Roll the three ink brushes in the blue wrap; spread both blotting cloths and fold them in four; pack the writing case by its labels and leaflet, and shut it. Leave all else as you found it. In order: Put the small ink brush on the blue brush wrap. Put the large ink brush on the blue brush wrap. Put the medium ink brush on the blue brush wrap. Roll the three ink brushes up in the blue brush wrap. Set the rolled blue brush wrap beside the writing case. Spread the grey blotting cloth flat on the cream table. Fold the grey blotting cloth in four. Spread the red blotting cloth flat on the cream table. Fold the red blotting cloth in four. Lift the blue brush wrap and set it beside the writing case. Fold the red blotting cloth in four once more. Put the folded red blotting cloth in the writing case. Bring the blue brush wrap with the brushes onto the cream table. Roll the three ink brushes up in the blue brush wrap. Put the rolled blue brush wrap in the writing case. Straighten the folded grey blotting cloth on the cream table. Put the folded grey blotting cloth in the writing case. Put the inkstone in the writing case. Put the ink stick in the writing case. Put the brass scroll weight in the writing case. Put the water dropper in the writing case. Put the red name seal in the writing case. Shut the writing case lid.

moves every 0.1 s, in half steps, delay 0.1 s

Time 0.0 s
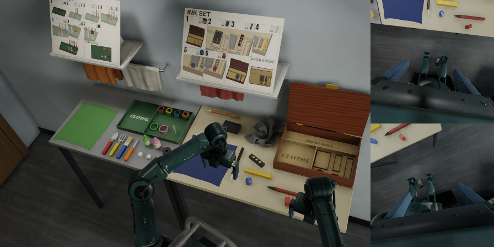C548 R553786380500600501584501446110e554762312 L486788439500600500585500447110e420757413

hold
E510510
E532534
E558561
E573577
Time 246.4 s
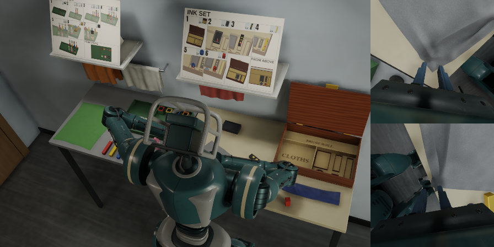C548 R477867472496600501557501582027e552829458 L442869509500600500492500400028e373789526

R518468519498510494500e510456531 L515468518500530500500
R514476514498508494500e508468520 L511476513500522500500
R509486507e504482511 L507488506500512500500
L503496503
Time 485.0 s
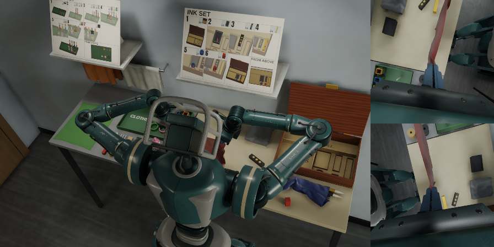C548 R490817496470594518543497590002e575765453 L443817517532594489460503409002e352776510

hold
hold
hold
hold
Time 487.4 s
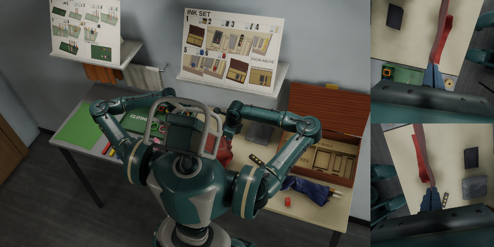C548 R498834513483598511542497591002e568771464 L451834534519598494459503409002e367776523

R515536533497500493500 L515536533505498507500
R514538529497500493500 L514540531505498507500
R512540530497500493500e478510521 L514540531505500507500e533502517
R512542530496500491500 L514542529503500507500
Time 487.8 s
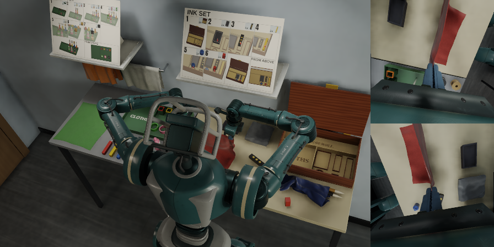C548 R501842520488599509542497591002e564775468 L454842541514599497459503409002e374777527

R513542527496500491500 L511540528504500509500
R511536522497500493500 L508536520503500507500
R508526516498500494500 L508526516504500505500
R504514509 L506514509
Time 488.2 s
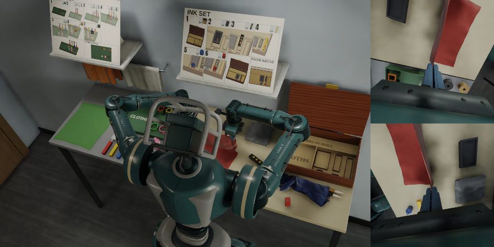C548 R503850525494600506541497591002e560778471 L456850546508600499459502409002e380779530

hold
hold
hold
hold
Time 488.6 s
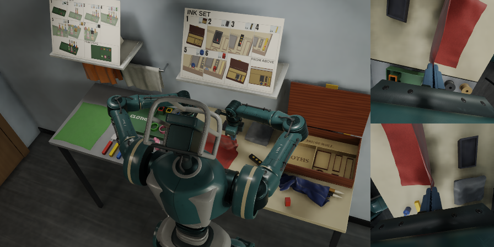C548 R504851526495600506541497591002e560778472 L456851547508600500459503409002e381779530

hold
R494502491504500499500 L495502493503500501500
R489504483505502496500 L490506487506500500500
R486504475506502493500 L488510479510502498500
R483504474508502493500 L485512478510502498500
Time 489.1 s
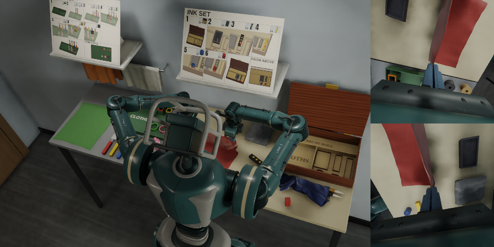C548 R502851523497600508542494590002e560777472 L455852545508600503459506409002e378780529

R483508472508502493500 L485514478511502500500
R482510471508502493500 L484514476511500500500
R479512468510502492500 L483516474513502499500
R479514468510504492500e485494510 L482518475513502499500
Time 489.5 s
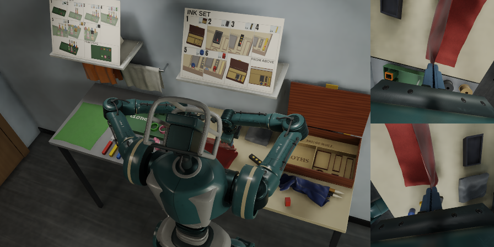C548 R499853517502599514543486589002e559776472 L452854540508599511458513410002e374781527

R478520466510504492500e483492511 L482522475513502499500
R479524468510504492500e480500514 L483522474514502499500e483506489
R479526468510504492500 L483524474514504497500
R482526471510504494500 L485524478514504497500
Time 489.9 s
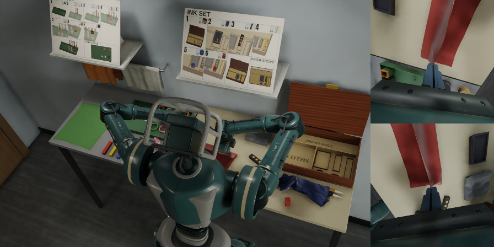C548 R494857511509597521544477587002e555776475 L448859535510597521456523413002e371782525

R483530474512502493500 L486528480512502497500
R485530478513502495500 L488526481513502495500
R486530480513502495500 L489528483513502495500
R488530481513502495500 L490528485513502495500
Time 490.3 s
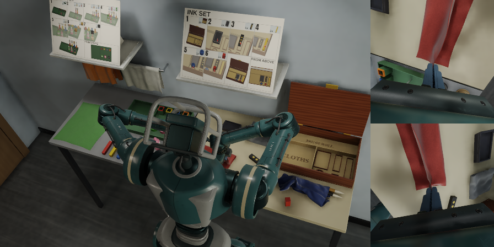C548 R491863505513595530545468583002e550780478 L446864530513595529455532416002e368786524

R490530485511500496500 L491528488511502496500
R493530488509500496500 L492526490510502494500
R494528491509500496500 L493526492509500496500
R495526493509500494500 L495524493507500497500
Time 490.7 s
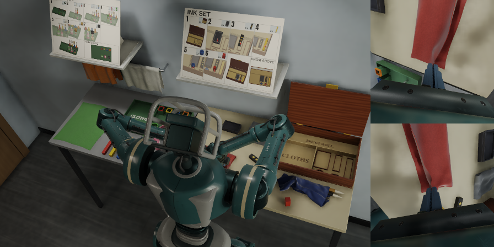C548 R489870502516592537544460580002e546785480 L444870528517592537456540420002e367791522

R495526493507500495500 L496524495507500497500
R498524494507502497500 L497524497507500497500
R496520495 L497520497506500498500
R499514496504500499500 L499512498504500499500
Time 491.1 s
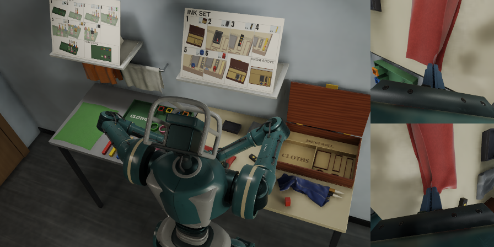C548 R488875501519589542543454578002e543790481 L443875527519589541457545422002e367794522

R499508498 L497508499
hold
L500500500
hold
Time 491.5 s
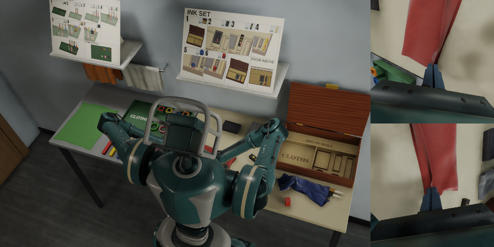C548 R487876501519588543543453577002e543791481 L443876527519589542457546422002e367795522

hold
R501502504
R503504507 L500502500
R503504507
R505504507500500500510e498496501 L500504500500500500510
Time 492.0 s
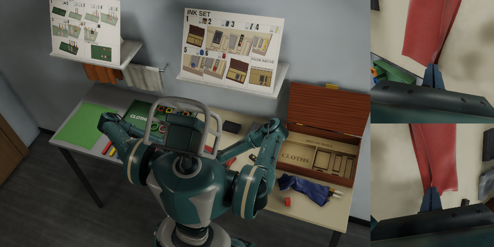C548 R488876502519588543543453577002e543791481 L443876527519589542457546422002e367795522

R503502503500500500505 L500502500500500500505
R501500502500500500504 L500500500500500500503
hold
R498500501 L500498500
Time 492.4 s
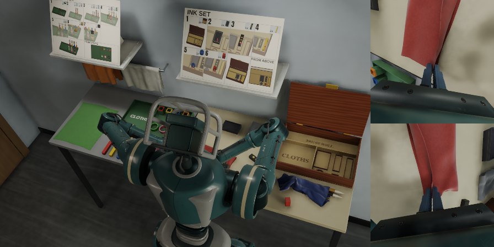C548 R488876502519588543543453577011e543790481 L443877527519589542457546422011e367795522

hold
R498500501500500500504 L500500500500500500504
R500500500 L500498500
R499500498
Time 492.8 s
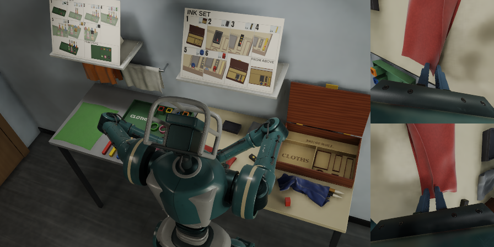C548 R488876502519588543543453577015e543790481 L443876527519589542457546422015e367795522

R497498493 L499496496
R495496487498500501500 L496496491498500501500
R491494482494500502500 L492494484496500501500
R490492480493500503500 L490494480493500503500e497490499
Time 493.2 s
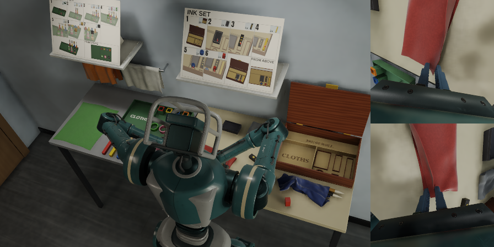C548 R487875500519589541543455578015e543790481 L442875525519589541457545422015e366795521

R493492481493500505500 L493492481493500503500
R497490486493500505503 L495490487491498504503
R503482492489500504500 L501484491488496503500
R512474497487500505506 L507474495486492503506
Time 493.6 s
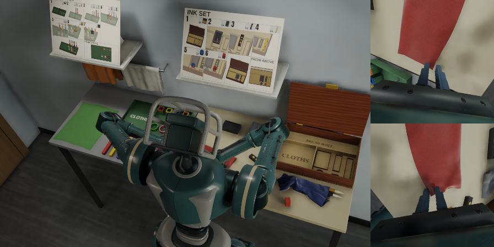C548 R486873497516592536544461581018e545788481 L441873522516592535457539418018e366792521

R522466502483500507500 L513466495482486503500
R529462504484500508500 L517462495479482502500
R527464502486500508500 L516466496482482503500
R520474501488500507500 L513472495486486501500
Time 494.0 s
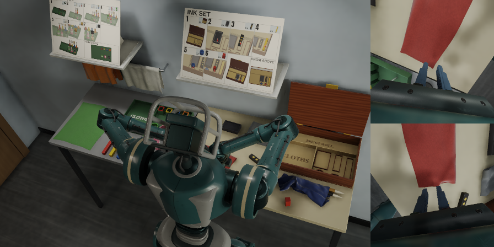C548 R491866497511596525546472584022e554782476 L444866521511596524466527410022e368788524

R511486502 L507484497492492501500
R505494502498500501503
hold
hold
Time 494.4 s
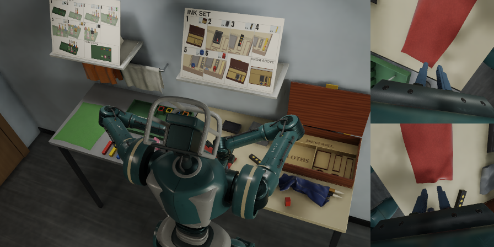C548 R493864497510597522546476585025e556780474 L445864521510597521469523408022e369787524

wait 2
R501502502499508503500e500496500 L496496501499496498500
R501502504498516505500 L493492503497492499500
R501500504498522507500 L491490504497492497500
R501500504498524507500 L489488504495490498500
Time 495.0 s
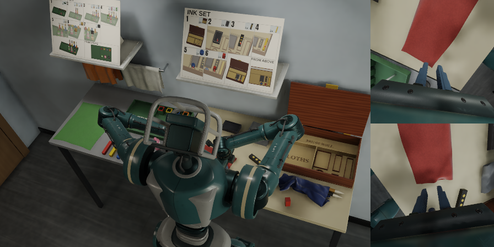C548 R493864498509597521553478582025e556780474 L444863521510597520473522406022e367787523

R502502506498528507500 L486488503494490496500
R503500507497530510500 L486486503494488496503
R503500507497532510500 L486486503494488496500
R503502507497534510503 L485484506493488498500
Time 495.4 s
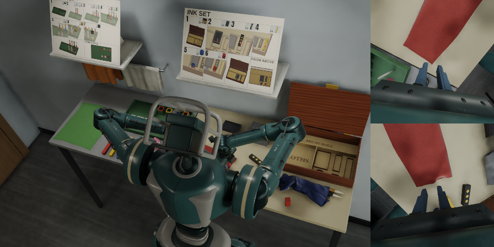C548 R493864499507598518570483569025e558783473 L441860522511598517481519404025e362786520

R503502507497534510500 L483482507493486498500
R503502507497536510500 L483482507492486497500
R503502507497536508500 L483482505492486497500
R503500507497536508500 L483482505494486496500
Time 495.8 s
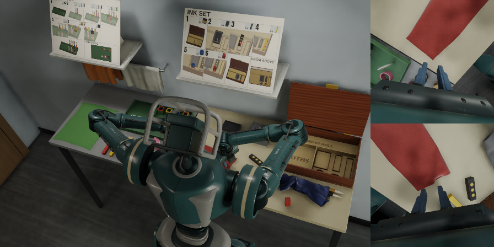C548 R494864500504599514586489549028e560786471 L438856523512598513490514401025e357784516

R503500507495536509500e503506497 L481482507494486496500
R503502507495538508500e505506496 L481482507494486496500
R503502507497538508500e503506497 L479482506494486496500
R502502506497536508500e503508497 L479482506494486496500
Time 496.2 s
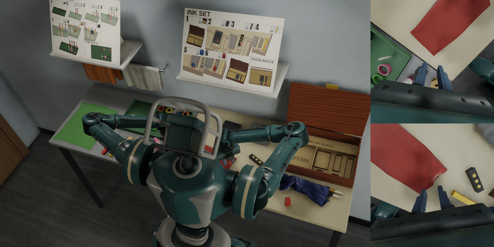C548 R495865502502599510597496525028e561787471 L434853524513599510501510401025e352783511

R502502506496534506500 L479482506494486496500e476494477
R500502506498532505503 L479482506494488496500e480492476
R500504504498532505500 L476480509496488495500
R500508504498532505500 L471482509496486495503
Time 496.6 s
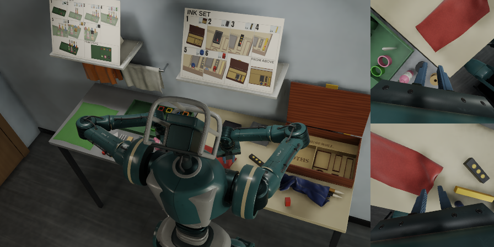C548 R495865503500600508600500501031e561788470 L429849525516598507511506401025e347782505

R500510504498534505500 L467478509496486495500
R498512505498534505500 L465478509496486495500
R498516505496536506500 L463476510495486493500
R498518507496536506500 L461476509493486494500
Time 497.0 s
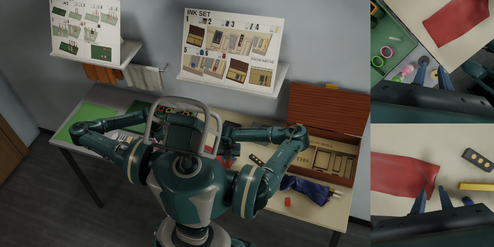C548 R495867504498600506597504476031e562792469 L422844527519598506521502402028e341782496

R498518505498534505500 L461476509493486494500
R498518505498530505500 L462478508496486495500
R498516505497528503500 L467480509496488495500
R497514503497524503500 L471482507496490495500
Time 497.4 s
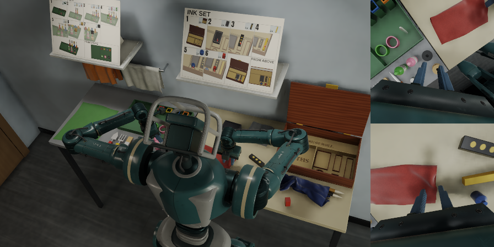C548 R494871505495600505588507454031e561796469 L414839529523597505531498405028e337783487

R497510503499518503500 L477486507497492497500
R499508503500514500500 L482490503497494499500
R500506500500508500500 L490494502
R500502500
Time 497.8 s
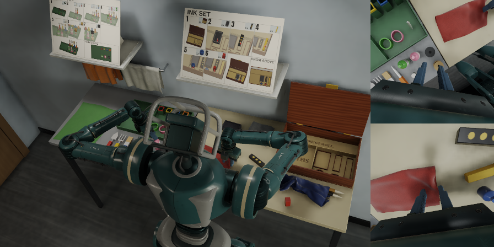C548 R494873506495600505581507442031e561798469 L410836530524597504536495407028e335784484

hold
hold
R502506499
R502514499500502500500
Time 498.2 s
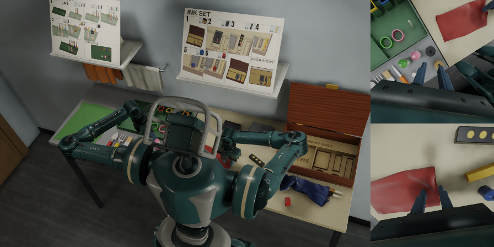C548 R494874506494600505581507442031e561798469 L409836531524597504536495407028e335784484

R504520499
R504522499499502498500
R504520499
R502514499 L500500500499500498500
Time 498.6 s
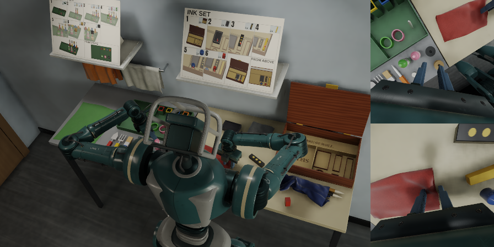C548 R495878506495600504581506441031e560801468 L409836531524597504536495407028e335784484

hold
hold
hold
R501504502500500500495
R499504503500500500490
